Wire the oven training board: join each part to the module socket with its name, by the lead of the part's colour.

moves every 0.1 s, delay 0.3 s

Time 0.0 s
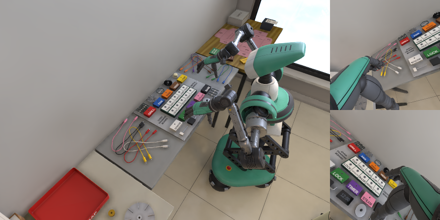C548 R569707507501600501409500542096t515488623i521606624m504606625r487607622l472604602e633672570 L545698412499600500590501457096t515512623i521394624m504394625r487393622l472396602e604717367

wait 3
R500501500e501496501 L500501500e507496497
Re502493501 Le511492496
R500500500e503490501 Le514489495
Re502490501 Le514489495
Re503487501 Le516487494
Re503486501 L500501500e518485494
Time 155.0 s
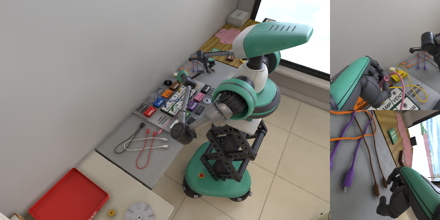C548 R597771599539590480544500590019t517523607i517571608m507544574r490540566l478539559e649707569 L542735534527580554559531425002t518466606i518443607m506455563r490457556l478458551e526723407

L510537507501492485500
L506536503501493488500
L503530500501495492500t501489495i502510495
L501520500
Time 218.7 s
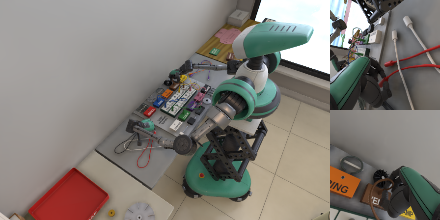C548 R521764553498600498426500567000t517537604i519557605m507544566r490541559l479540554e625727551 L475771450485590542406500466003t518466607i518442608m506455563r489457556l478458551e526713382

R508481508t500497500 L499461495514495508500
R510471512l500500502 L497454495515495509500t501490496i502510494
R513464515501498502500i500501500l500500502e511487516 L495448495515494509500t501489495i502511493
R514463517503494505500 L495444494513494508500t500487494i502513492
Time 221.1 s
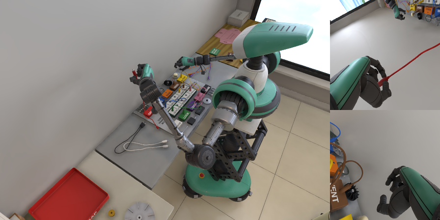C548 R528743568434571525425441470015t517526606i517568608m507544574r490540566l478539559e660709566 L469641431420522555443498418001t518465606i520442608m506455563r489457556l478458551e537689356

R510502506514487504500 L505445487505485509500
R512504507515487503500 L506451487504484511500
R514503508515487502500 L505458489504483511500
R516504508515486502500 L505468492504483512500
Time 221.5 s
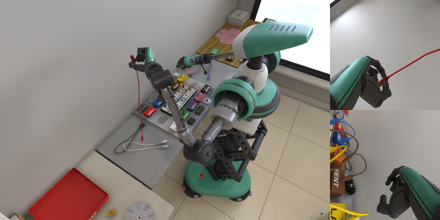C548 R530744571425561525437445445015t517526606i517568608m507544574r490540566l478539559e661702569 L470618425409510540459499409001t518465606i520442608m506455563r489457556l478458551e535679355

R518504508515486501500 L504477495503483512500
R519505507515486500500 L503488497502486510500
R520504508515487499500 L502497499502490507500
R520505507514487498500 L501510500504495501500t502488494i502514490
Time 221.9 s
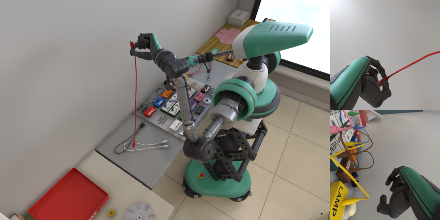C548 R537745573419554522451457424015t517526606i517568608m507544574r490540566l478539559e663697571 L471603420402494518482500402001t518465606i520442608m506455563r489457556l478458551e535676355

R521504507514486497500 L500522501506498496500t502492497i501510493m500500499l500500499e504520499
R522504506514486496500 L500536501510501491500t501495498i501508495e508529499
R523505505514486496500 L500545501513502488500e510537501
R524505505513486495500 L501551502514503486500
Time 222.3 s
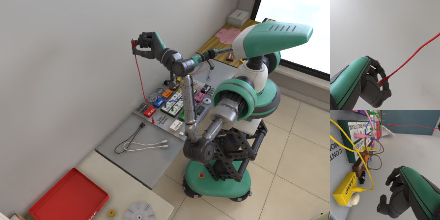C548 R544747576416552518464473411015t517526606i517568608m507544574r490540566l478539559e665693571 L472604419401490508491503400001t519465606i518442608m506455563r489457556l478458551e535678355

R524505505512485494500 L501554503513503485500t501492496i502509494m500500501
R524504505512485493500 L501555504513503485500t500490495i502510493l501500501
R524504504511484493500 L500553504513503485500t500488494i502512492
R525504503511484493500 L500548506513504484500t500489495i502511493
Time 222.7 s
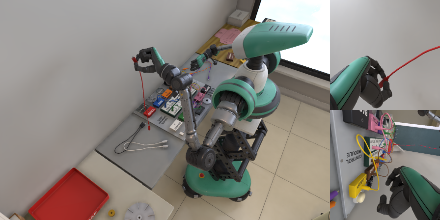C548 R555749578417555510484495401015t517526606i517568608m507544574r490540566l478539559e668688572 L472626421401507511491524403002t519466607i519443607m506455562r489457556l478458550e540697356

R525505503510485492500 L500541507512504484500t500492497i500509494
R525505503509485491500 L501530510512504484500
R525505503508484491500 L501522513512504483500t501493498i502507496e506504500
R525504503508483491500 L501518517511504483500
